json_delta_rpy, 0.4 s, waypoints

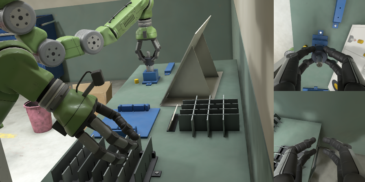R 599 -303 167, 69 16 -71, 23 -97 0, 17, tips 18 -16 146, 18 17 146, -18 17 146, -18 -17 146. L 433 615 108, 0 0 -100, 100 9 0, 20, tips 19 18 146, 18 -18 146, -18 -19 146, -18 20 146. Base. Camera 798 -843 469, -27 91 -32, 96 25 -12

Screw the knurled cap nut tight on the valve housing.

{"right": {"position": {"x": 0.0, "y": -0.6, "z": -0.2}, "rotation": {"roll": 0.1, "pitch": 0.0, "yaw": 0.0}, "thumb": {"thumb_x": 0.0, "thumb_y": -0.8, "thumb_z": 0.7}, "index": {"index_x": 0.0, "index_y": 0.2, "index_z": 0.8}, "middle": {"middle_x": 0.0, "middle_y": 0.2, "middle_z": 0.8}, "ring": {"ring_x": 0.0, "ring_y": -0.2, "ring_z": 0.8}}, "left": {"position": {"x": -0.1, "y": -0.2, "z": -0.2}, "rotation": {"roll": -0.1, "pitch": 0.1, "yaw": 11.9}, "grip": 0.21, "thumb": {"thumb_x": 0.2, "thumb_y": 2.8, "thumb_z": 0.4}, "index": {"index_x": 0.0, "index_y": -3.8, "index_z": 0.4}, "middle": {"middle_x": 0.0, "middle_y": -3.8, "middle_z": 0.3}, "ring": {"ring_x": 0.0, "ring_y": 2.8, "ring_z": 0.4}}, "base": {"forward": -0.3, "left": 0.4, "turn_left": 0.0}}
